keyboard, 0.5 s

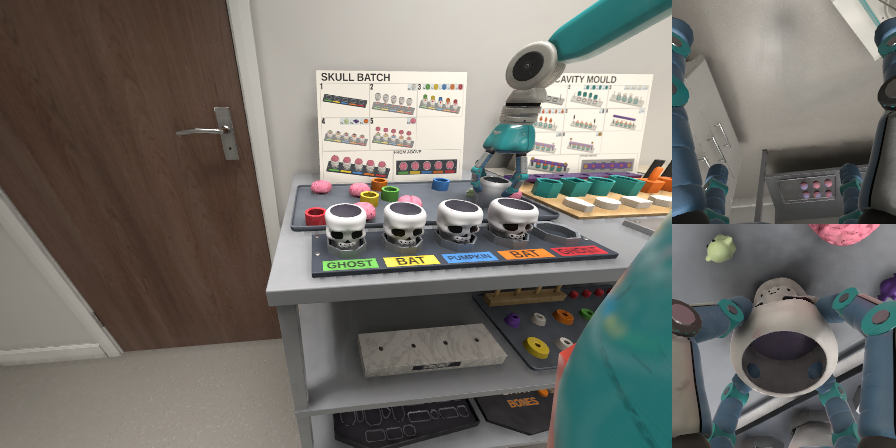R 344 162 470, -1 100 0, 16 0 -99, 54, tips 0 -34 122, 34 0 123, 0 34 122, -34 0 122. L -489 -52 -96, 0 100 0, 75 0 66, 126, tips 0 73 123, 73 0 123, 0 -73 123, -73 0 123. Base. Head -41 29. Camera 214, 0 48 88, 100 0 0

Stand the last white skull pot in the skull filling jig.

R> d3 r36 s10 e12 x15
